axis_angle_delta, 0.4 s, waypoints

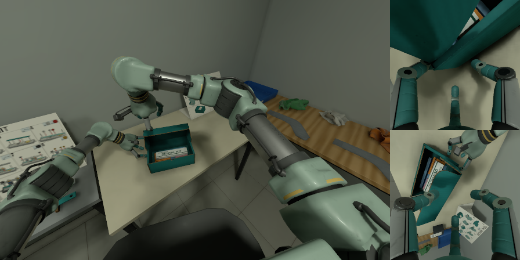R 588 49 1093, 43 -1 -90, 90 0 43, 69, tips 0 -43 146, 36 21 146, -37 22 147. L 672 127 839, 12 -60 -79, -97 8 -21, 71, tips 0 43 147, 37 -21 146, -38 -21 147. Base. Camera 110 -20 1415, 74 -19 -65, -25 -97 0

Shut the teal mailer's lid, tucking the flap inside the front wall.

right position: 0.6 0.3 -0.1; rotation: 0.10 0.99 0.08 4.0; gripper: 6.9; index: 0.0 0.0 0.0; middle: 0.0 0.0 -0.1
left position: 0.0 0.0 0.1; rotation: 0.70 0.69 0.18 0.4; gripper: 7.1; thumb: 0.0 0.0 0.0; index: 0.0 0.0 0.0; middle: 0.0 0.0 0.0
base: 0.0 0.0 0.0
